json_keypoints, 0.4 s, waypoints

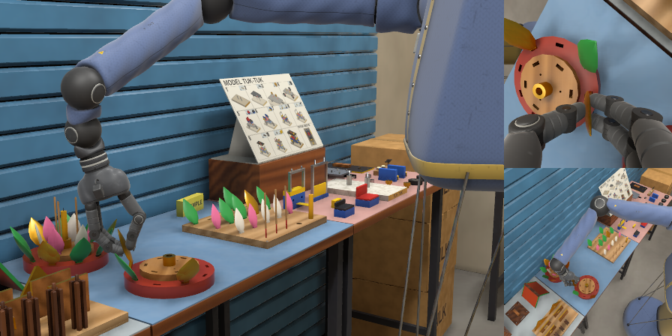R 781 25 69, -27 -7 -96, 94 19 -28, 1, tips 0 -13 176, 15 10 177, -15 10 178. Base. Camera 274 1370 503, 16 -97 -19, -99 -16 -1
{"arm": {"points": [813.4, 33.3, 183.9, 770.9, 23.3, 71.6, 790.3, 27.1, 65.8], "thumb": [0.0, -13.0, 175.8], "index": [15.2, 10.1, 177.4], "middle": [-15.2, 10.2, 177.5]}, "base": [0.0, 0.0, 0.000]}

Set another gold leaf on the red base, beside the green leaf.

{"arm": {"points": [818.7, 26.4, 176.1, 772.0, 19.1, 65.3, 790.5, 23.0, 59.1], "thumb": [0.0, -0.8, 170.5], "index": [15.2, 0.6, 173.3], "middle": [-15.2, 0.3, 173.7]}, "base": [0.0, -0.1, 0.000]}
